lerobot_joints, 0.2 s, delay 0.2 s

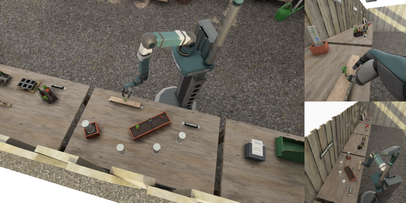R joints -9 64 115 -54 58, 599 126 75, 38 58 -72, 84 -55 0, 12, tips 15 27 124, 15 66 125, 7 44 74. Torso joints 818. Base. Camera 614 871 1376, -15 -43 -89, -96 28 2
{"j1.pos": -9.4, "j2.pos": 63.6, "j3.pos": 115.3, "j4.pos": -53.6, "j5.pos": 58.2, "grip.pos": 13, "thumb_x.pos": 15.3, "thumb_y.pos": 27.4, "thumb_z.pos": 124.4, "index_x.pos": 15.0, "index_y.pos": 65.7, "index_z.pos": 125.3, "middle_x.pos": 6.7, "middle_y.pos": 43.5, "middle_z.pos": 73.6, "t1.pos": 818.0, "forward.pos": 0.0, "left.pos": 0.0, "turn_left.pos": 0.0}

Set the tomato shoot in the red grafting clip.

{"j1.pos": -9.2, "j2.pos": 64.8, "j3.pos": 114.5, "j4.pos": -54.4, "j5.pos": 58.1, "grip.pos": 13, "thumb_x.pos": 15.2, "thumb_y.pos": 27.6, "thumb_z.pos": 124.4, "index_x.pos": 14.9, "index_y.pos": 65.4, "index_z.pos": 125.2, "middle_x.pos": 6.6, "middle_y.pos": 43.7, "middle_z.pos": 73.0, "t1.pos": 818.0, "forward.pos": -0.1, "left.pos": 0.0, "turn_left.pos": 0.0}
